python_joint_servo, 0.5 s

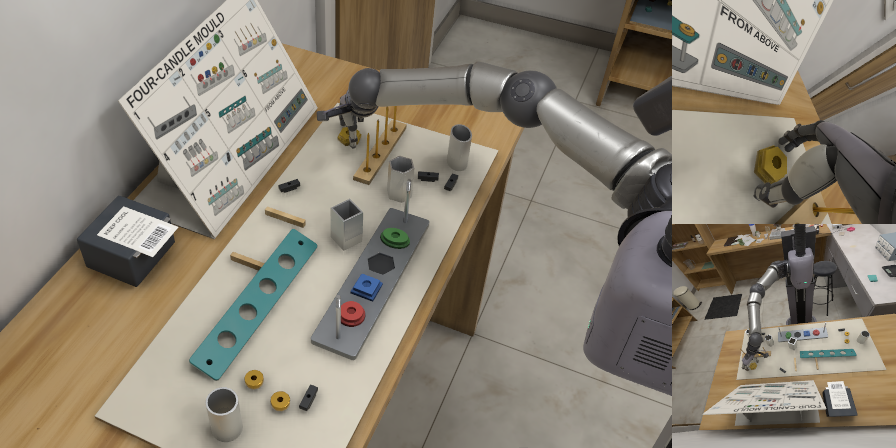R joints 100 30 46 43 -91 -56 75, 673 -364 29, 0 0 -100, 58 -82 0, 57, tips 12 4 104, 20 74 105, 5 74 105, -9 34 55. Torso joints 683. Base. Camera 162 777 1063, 30 -63 -72, -90 -43 0
arm.servo_j([1.748, 0.531, 0.800, 0.745, -1.596, -0.980, 1.302])
arm.gripper.move(0.057)
arm.move_thumb(0.012, 0.004, 0.104)
arm.move_index(0.020, 0.074, 0.105)
arm.move_middle(0.005, 0.074, 0.105)
arm.move_ring(-0.009, 0.034, 0.055)
torso.move(0.683)
base.move(0.000, 0.000, 0.000)

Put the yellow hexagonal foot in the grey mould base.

arm.servo_j([1.747, 0.529, 0.801, 0.743, -1.595, -0.980, 1.300])
arm.gripper.move(0.019)
arm.move_thumb(0.012, 0.021, 0.105)
arm.move_index(0.020, 0.061, 0.105)
arm.move_middle(0.006, 0.062, 0.105)
